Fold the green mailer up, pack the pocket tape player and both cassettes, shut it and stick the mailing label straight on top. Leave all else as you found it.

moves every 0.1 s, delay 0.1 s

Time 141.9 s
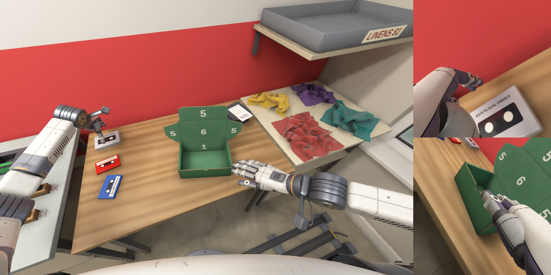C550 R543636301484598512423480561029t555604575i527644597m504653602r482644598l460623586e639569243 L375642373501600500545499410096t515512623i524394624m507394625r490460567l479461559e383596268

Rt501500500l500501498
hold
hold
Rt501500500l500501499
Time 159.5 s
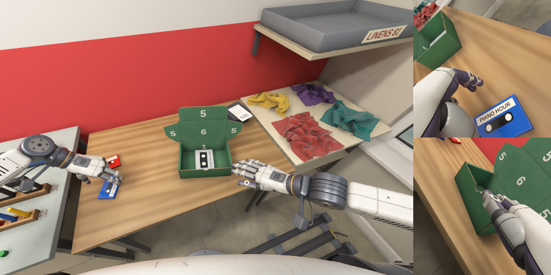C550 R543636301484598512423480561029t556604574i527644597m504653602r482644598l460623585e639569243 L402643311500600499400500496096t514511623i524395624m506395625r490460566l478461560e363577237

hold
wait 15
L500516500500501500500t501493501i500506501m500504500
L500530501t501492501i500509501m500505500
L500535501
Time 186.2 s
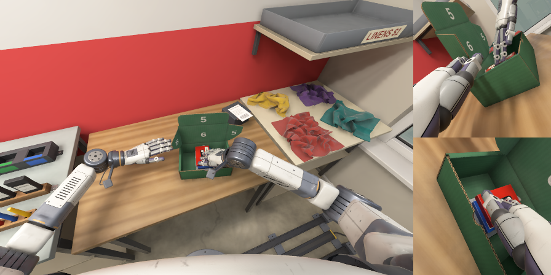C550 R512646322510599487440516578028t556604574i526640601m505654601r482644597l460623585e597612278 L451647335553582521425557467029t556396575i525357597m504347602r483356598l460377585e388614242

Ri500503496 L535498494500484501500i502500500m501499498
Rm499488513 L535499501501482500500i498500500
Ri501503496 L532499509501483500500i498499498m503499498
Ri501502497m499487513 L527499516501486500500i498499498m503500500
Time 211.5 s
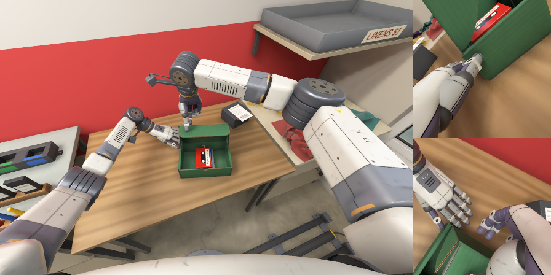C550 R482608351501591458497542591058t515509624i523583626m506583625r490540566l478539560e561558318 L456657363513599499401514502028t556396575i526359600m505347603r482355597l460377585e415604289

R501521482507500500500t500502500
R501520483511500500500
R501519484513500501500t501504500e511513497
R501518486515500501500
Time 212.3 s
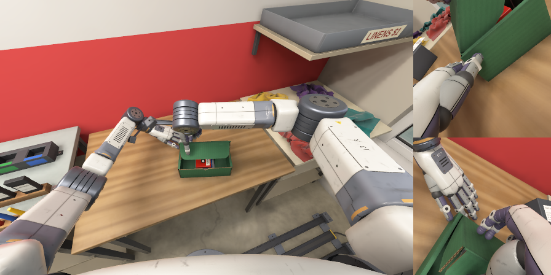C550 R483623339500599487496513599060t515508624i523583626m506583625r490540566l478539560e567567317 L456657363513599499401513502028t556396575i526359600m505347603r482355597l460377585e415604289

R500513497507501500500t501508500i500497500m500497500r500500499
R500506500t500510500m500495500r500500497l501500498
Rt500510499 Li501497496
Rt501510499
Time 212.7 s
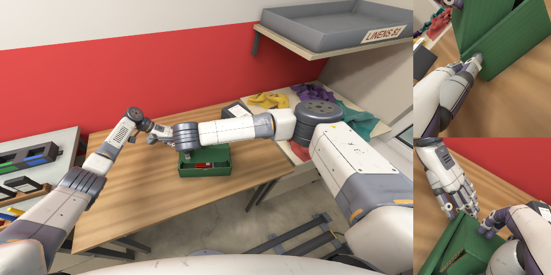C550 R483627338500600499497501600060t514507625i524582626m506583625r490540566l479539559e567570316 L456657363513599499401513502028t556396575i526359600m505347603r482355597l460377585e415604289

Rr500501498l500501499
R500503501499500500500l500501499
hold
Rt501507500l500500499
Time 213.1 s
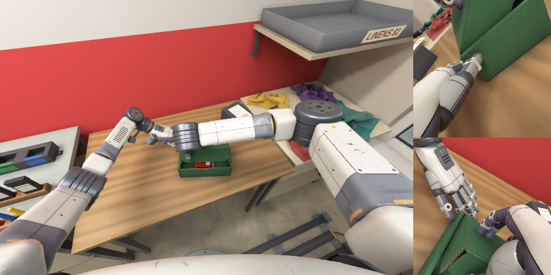C550 R483627338500600499497501600058t514509624i524582626m506583625r490541563l479540557e567570316 L456657363513599499401513502028t556396575i526359600m505347603r482355597l460377585e415604289

Ri500498500r500500499l500500499 Li501497495
R500505500500500500500r500500498l500500498 Li501497495
R500509496504500500500t501506500i500499500m500497500r500500497l500501498 Li501497494
R500513491509500500500t501505500m500498500r500501498 Li501497494
R500515489511500500500t501504500 Li501497493
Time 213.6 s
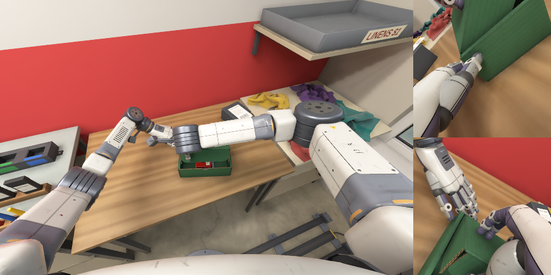C550 R483628337499600503496497600058t515509624i524582626m506583625r490541561l478540555e567571316 L456657363513599499401513502028t556396575i526358600m505347603r482355597l460377585e415604289

R500513490509500500500i500499500e494507499
R500509494505500500500t500508500i500496500m500494500 Li501498494
R500504497 Li501498495
Rr500499501l501499501
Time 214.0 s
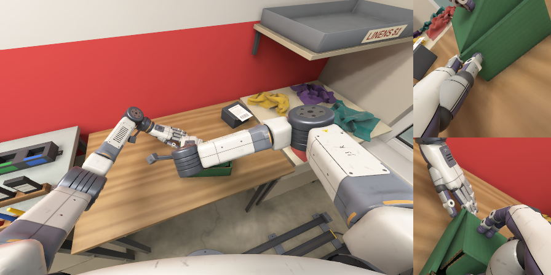C550 R483632334499599516496484599062t515508624i524584626m506586625r490542560l478541554e565573315 L456657363513599499401513502030t556396575i527356594m505347603r482355597l460377585e415604289

Li501499499
Rt500507500i500496500 Li501500501
R500501499496500500500t500503500i500498500m500497500
R500500499493500500500t500499500i500501500m500501500r500501499l500501499 Li500501502
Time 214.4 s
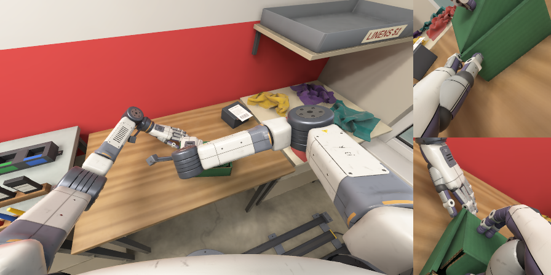C550 R483632334499599517496483599061t515509625i524584626m506586625r490541561l479540555e565573315 L456657363513599499401513502030t556396575i527354591m505347603r482355597l460377585e415604289

R500500498491500499500t500497500i500503500m500503500 Li500501502
R500499498491500499500t500496500i500504500m500504500 Li500501502
R500500497491500499500t500493500i500508500m500507500r500500502l500500502 Li500503505
R500500497491500500500i500508500r500498503 Li500501503
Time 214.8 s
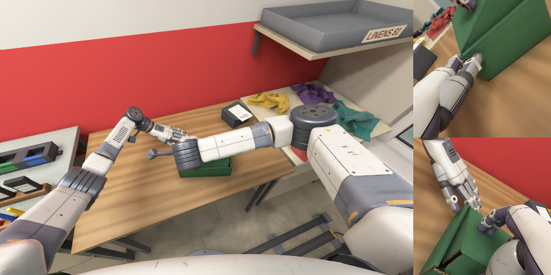C550 R483631332499600506496494600070t515505625i524589626m506591625r490542560l479541554e566573315 L456657363513599499401514502030t556396575i527355594m505347603r482355597l460377585e415604289

R500502497490500500500m500504500r500499505 Li500501503
R500504498490500499500i499503499r500499503l500500502 Li500499500
R500505499491500499500 Li500501501
R500505499491500499500m501499501r500500502
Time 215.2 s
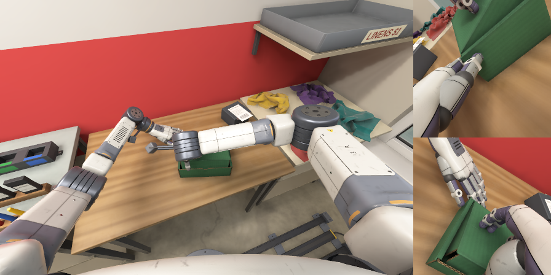C550 R483631331500600494496506600081t515501625i524596625m506597625r491540565l478541557e567573315 L456657363513599499401513502030t556396575i527356596m505347603r482355597l460377585e415604289

R500506499493500500500i500498501m501498501l500499501e501500500
R500507499m501497501l500498502
R500506499 Li500499500
Rm501496500
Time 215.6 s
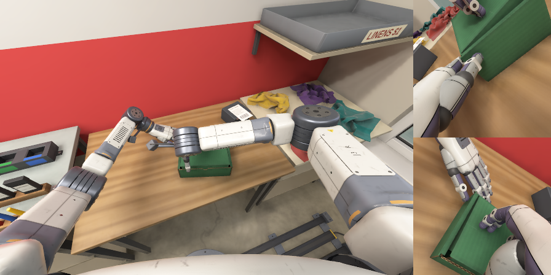C550 R483633330500599487496513599080t515500625i523594626m506598625r491540566l478539559e567573315 L456657363513599499401513502029t556396575i527357597m505347603r482355597l460377585e415604289

Rm501495500
Li500500499
Li500499498
R500501500499500500500m499497501
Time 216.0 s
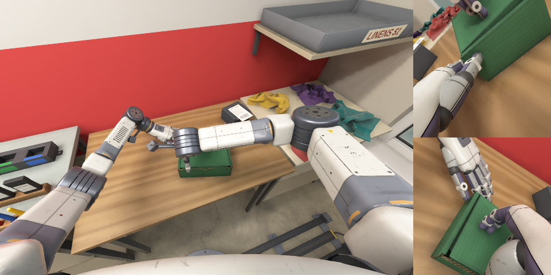C550 R483634330500599487496513599079t515500625i523594626m507595625r491540566l478539560e567573315 L456657363513599499401513502029t556396575i527357598m505347603r482355597l460377585e415604289

R500504500498500500500 Li500499498
R500507500497500500500
R500508500497500500500m499497500 Li500498497
R500507499 Li500498497
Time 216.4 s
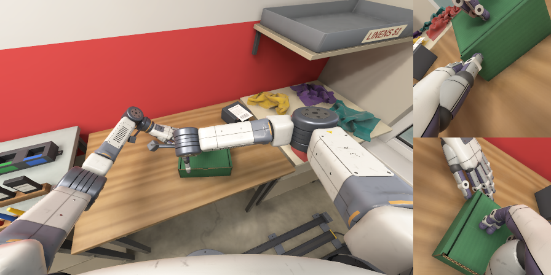C550 R483635330500599485496515599078t515500625i523594626m506594626r491540566l478539560e567574315 L456657363513599499401513502028t556396575i526359600m505347603r482355597l460377585e415604289

R501505498498500500500
R501505498m500499500
Ri501499500
hold
R501504499t500501500m500496501
R500492499t500511500i500489500m500487501 L493491503
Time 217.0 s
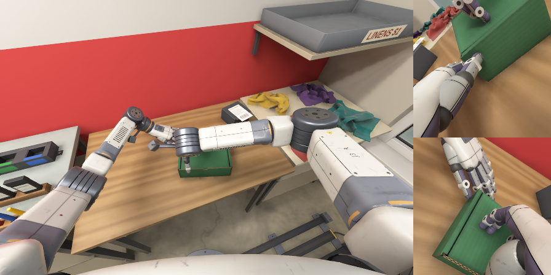C550 R483635330500599485496515599078t515500625i524594626m506593625r491540566l478539560e567575315 L456657363513599499401513502028t556396575i526359601m505347603r482355597l460377585e415604289

R501475499 L484479506500499499500
R512469507503498501500t500510500i500490500m500488500e516481502 L474468498500497497500
R529476517509495503500t500510500i500489500e536481497 L470465483500495495500
R543488524513492504500t500509500i500490500m500494500 L475471466500495494500
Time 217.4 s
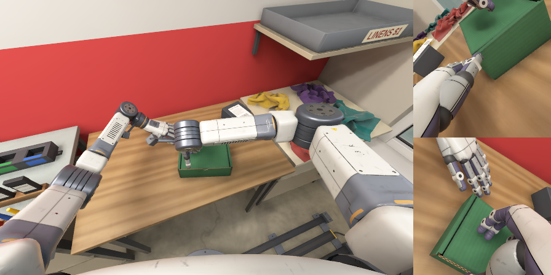C550 R485628330500599485495515599057t515510625i524584626m506581626r491540566l478539560e570571315 L450649363515599499401515500028t556396575i526359601m505347603r482355597l460377585e411602288

R549494527514491505500t500503500i500498500m500496499 L489482453500495493500
R551497529515491505500t500499500i500498500m500498500 L501494446500496494500
R552499530515491505500t500505499i500495499m500496499r499500499e561496469 L508501443500497494500e475517444
R551499529515491505500t501519497i499488498m500491498r499500497l501501498e557496465 L509502458
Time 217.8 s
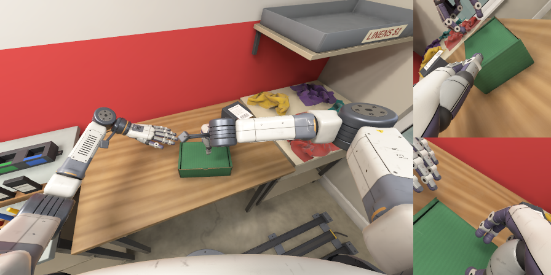C550 R503624342494600504483495598044t515517625i524577626m506575625r491540566l478539560e594567308 L444641347524597501403524493028t556396575i526359601m505347603r482355597l460377585e397609269

R551499529516491506500t500501500i500499500m500499500r499500500l501500500e553497461 L505502481
R551500530516490506500t500497501r500500501 L502501497499500499500
R551500531515490505500m500505501l500500501
R551499530515491505500t500497500
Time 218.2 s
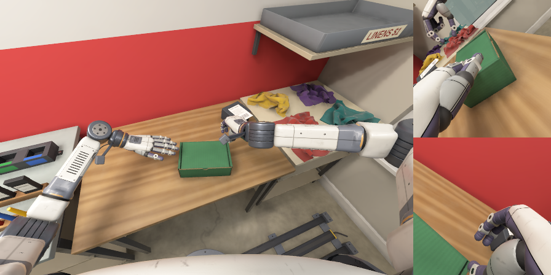C550 R524624355485596525471472592034t515523624i524572625m506572625r490540566l479539559e616566293 L447641336527596502404527492028t556396575i526359601m505347603r482355597l460377585e393612259

R551498529516491506500
R551499529516491506500
R550500530516490506500
R541502526514491505500
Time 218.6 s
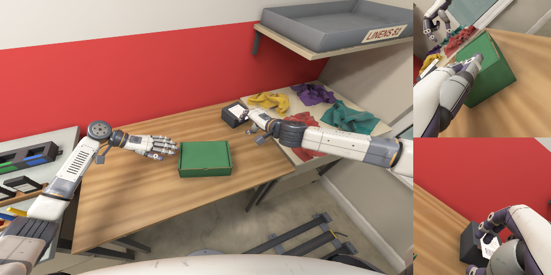C550 R545623368474587542463450579039t515520624i524574626m506574625r490540566l478539560e627568278 L447641336527596501404527492028t556396575i526359601m505347603r482355597l460377585e393612259

R529505520512494505500
R520506517510496505500
R517509516510497505500
R511515519514497507500
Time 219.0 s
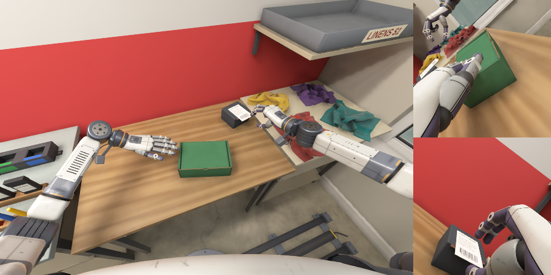C550 R558624377463576553460435565039t515520624i524574626m506574625r490540566l478539560e627584268 L447641336527596501404527492028t556396575i526359601m505347603r482355597l460377585e393612259

R505525521516498509500
R498534521517500511500
R492532518516501511500
R492521510510501507500
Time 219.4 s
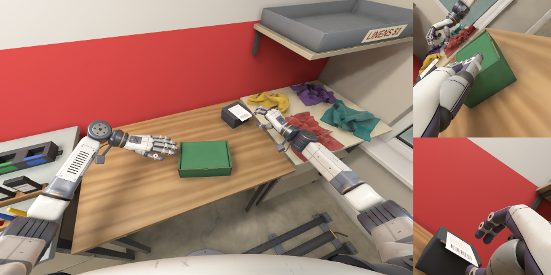C550 R561632386453559566466419548039t515520624i524574626m506574625r490540566l478539560e608610266 L447641336527596501404527492028t556396575i526359601m505347603r482355597l460377585e393612259

hold
R500499501
hold
Rt500502500i500498500m500499500
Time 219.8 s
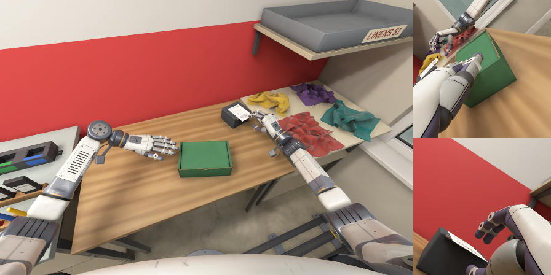C550 R559638389451550571472413541039t515520624i524574626m506574625r490540566l478539560e598617268 L447641336527596501404527492028t556396575i526359601m505347603r482355597l460377585e393612259

R497502504t500505500i500494500m500495500
R493505510t500505500
R490506514t500505500i500494500m500495500
R490504515t500504500i500494500m500495500
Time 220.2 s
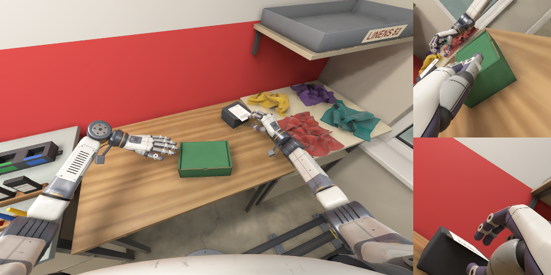C550 R557639390451550571471413541031t515523624i524569626m506570625r490540566l478539560e596617270 L447641336527596501404527492028t556396575i526359601m505347603r482355597l460377585e393612259

R490503514t500504500i500494500m500495500
R491502513t500504500i500494500m500495500
R493501510t500504500i500494500m500495500
Rt500504500i500494500m500495500
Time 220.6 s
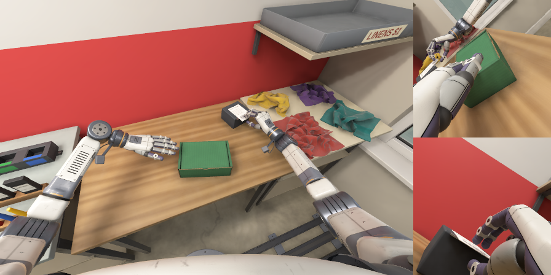C550 R553640396450550571471413541021t515528624i524562626m506565625r490540566l478539560e591616276 L447641336527596501404527492028t556396575i526359601m505347603r482355597l460377585e393612259

R499500501500500500500t500504500i500494500m500495500
Rt500504500i500494500m500495500
R501500500t500504500i500493499m500495500
Rt500504500i500499499m500495500
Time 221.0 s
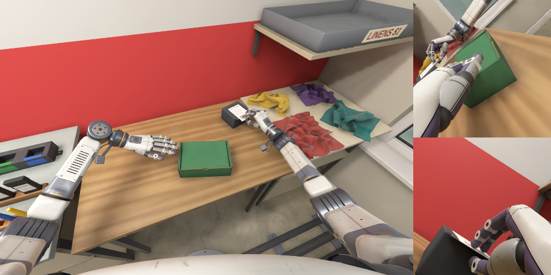C550 R552640398450550571472413541010t515533624i524556626m506559625r490540566l478539560e590616277 L447641336527596501404527492028t556396575i526359601m505347603r482355597l460377585e393612259

Rt500505500m500495500
Rt500505500i499500499m500495500
Rt500505500m500500499
Rt500506500
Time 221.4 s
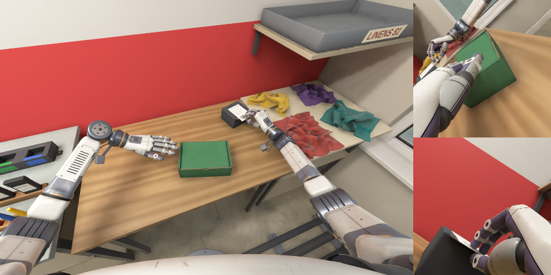C550 R553640398450550571472413541003t515537625i524555625m507555627r490540566l478539560e590616278 L447641336527596501404527492028t556396575i526359601m505347603r482355597l460377585e393612259

Rt500504499i499498500m500495498
Rt500509496i499495498m499491497r500500498l500500498
Rt501515493i498491496m499488495r500500497l501500497
Rt501515494i499493497m499490495
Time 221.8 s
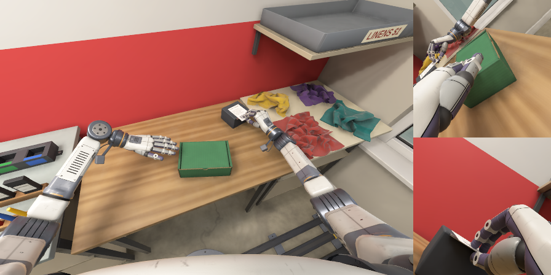C550 R553640397450550571472413541002t516539625i523555626m507555626r490540566l478539559e590616277 L447641336527596501404527492028t556396575i526359601m505347603r482355597l460377585e393612259

Rm499490496r500500497l501501497
Rm499489495r500500497
Rt501514495i498493498l501500498
R500502500r500500497l500500498
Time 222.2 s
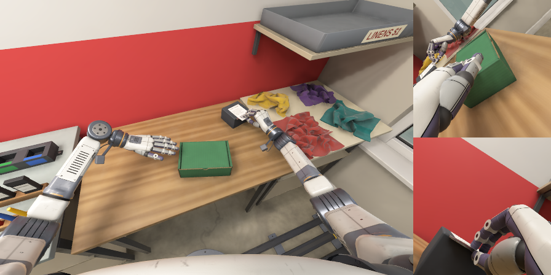C550 R553639398450549571472413540000t515541624i524554625m506555626r490540562l479540555e590616278 L447641336527596501404527492028t556396575i526359601m505347603r482355597l460377585e393612259

R501497499l500500498
R502490497
R504482495i499493497r500501497l500501498
R506474492
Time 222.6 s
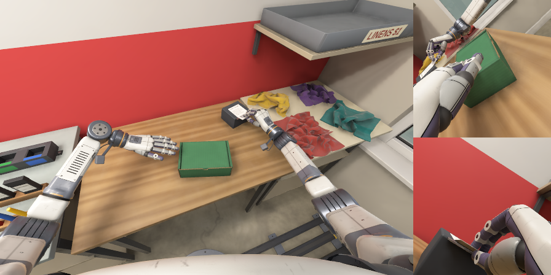C550 R553637397450550571472413541000t515542624i523553625m506553626r490540559l479540553e591616276 L447641336527596501404527492028t556396575i526359601m505347603r482355597l460377585e393612259

R508467490
R508463486
R506460479500497501500t502513495r500501499l500501499
R500461471500493501500
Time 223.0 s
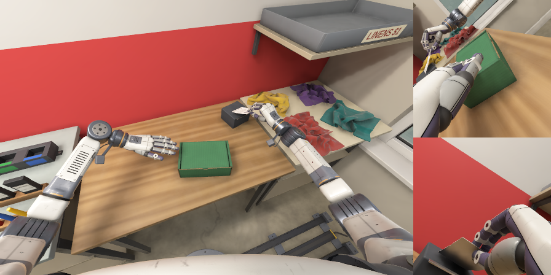C550 R556625393451550571471413541000t515542624i523553625m506552625r490541557l478541552e601613271 L447641336527596501404527492028t556396575i526359601m505347603r482355597l460377585e393612259

R487473463501487501500
R474488458501482501500r499502499
R467497457501480501500
R467499458500480501500
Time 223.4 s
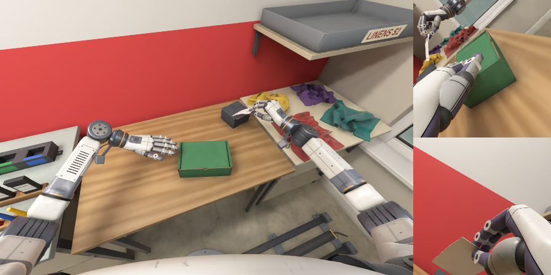C550 R550614379439549563466413536000t515542624i523553625m506552625r490542556l478542551e613607265 L447641336527596501404527492028t556396575i526359601m505347603r482355597l460377585e393612259

R467500459500479501500
R466500459501479501500
R465500459501479501500
R465501460500479501500
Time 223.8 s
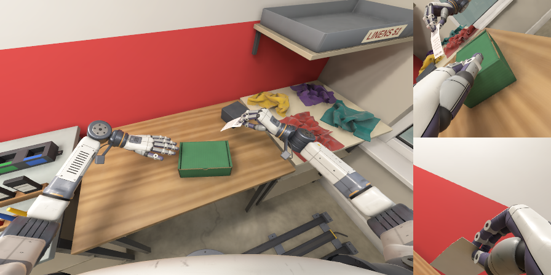C550 R536613361424548543459412524000t515542624i523553625m506552625r489543556l478542551e615605263 L447641336527596501404527492028t556396575i526359601m505347603r482355597l460377585e393612259

R465502465500479501500
R464504471500480501500
R463507481500481500500e479508521
R463510490500482500500
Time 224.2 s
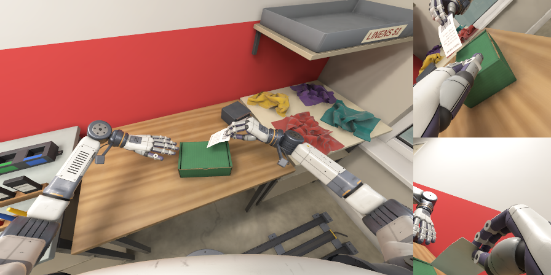C550 R521614345414547519455412511000t515542624i523553625m506552625r489543556l478542551e613606266 L447641336527596501404527492028t556396575i526359601m505347603r482355597l460377585e393612259

R463512496500483500500
R467511499500485500500
R480507500500490500500
R493502500
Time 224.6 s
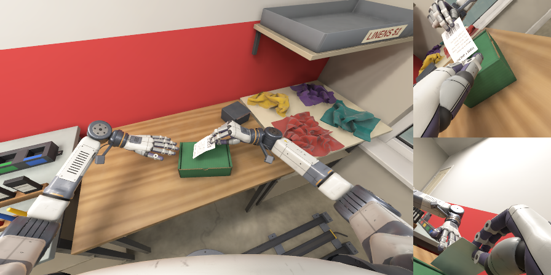C550 R506619341412547498453412500000t515542624i523553625m506552625r489543556l478542551e601609277 L447641336527596501404527492028t556396575i526359601m505347603r482355597l460377585e393612259

R500500500
hold
hold
hold
